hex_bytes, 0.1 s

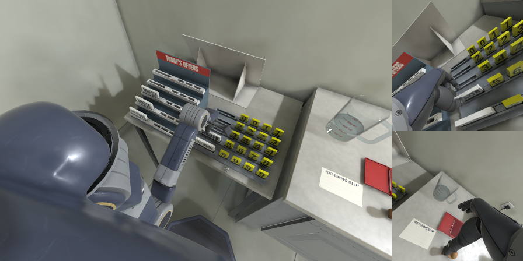R 543 351 158, 0 100 0, 53 0 85, 96, tips 15 -12 123, 21 106 124, 4 106 125, -13 107 122, -28 104 102. L 59 582 407, 1 100 3, -46 3 -89, 10, tips 15 -29 124, 15 -65 126, 6 -43 74, -10 -40 66, -21 -39 60. Base. Head 32 56. Camera 1470, 0 83 56, 100 0 0

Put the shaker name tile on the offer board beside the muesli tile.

80080080080080080000080080080080080080080080080080080080080080080080A80787F800800800E44800800800800800800800800800800800800800800800800800800800800
